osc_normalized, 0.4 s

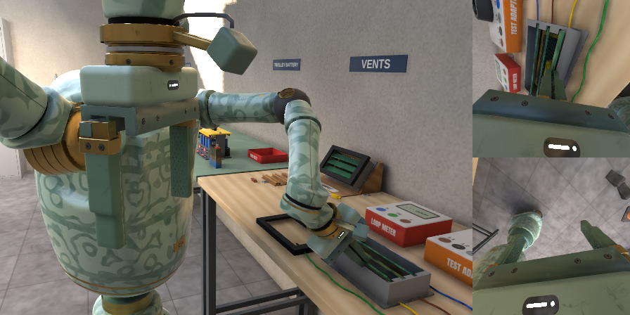R 351 -449 323, 0 0 -100, 0 -100 0, 110. L 559 19 64, 55 44 -71, -55 -45 -70, 3. Base. Camera 517 -727 443, -29 93 -23, 95 30 2

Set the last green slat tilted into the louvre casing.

[0.000, 0.000, 0.000, 0.000, 0.000, 0.000, -1.00, 0.003, 0.001, 0.001, 0.000, 0.000, 0.000, 0.67, 0.000, 0.000, 0.000]
